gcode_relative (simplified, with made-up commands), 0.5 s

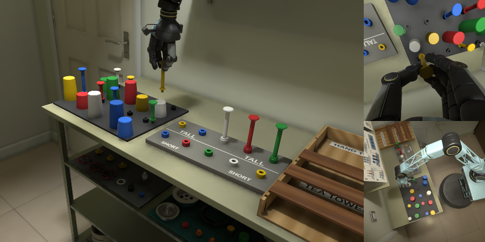R 782 -89 210, 3 13 -99, 19 97 13, 9, tips 0 -15 174, 30 10 176, 0 18 178, -30 9 176. Camera -3 -940 540, 66 61 -44, 70 -71 6

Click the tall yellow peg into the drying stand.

G91 G1 X-30.4 Y-106.4 Z-23.4 A-0.2 B0.1 C-0.8 S0.0
M100 (thumb) 0.0 -3.6 1.5
M100 (index) 0.0 2.2 0.0
M100 (middle) 0.0 4.0 1.6
M100 (ring) 0.0 2.0 0.7
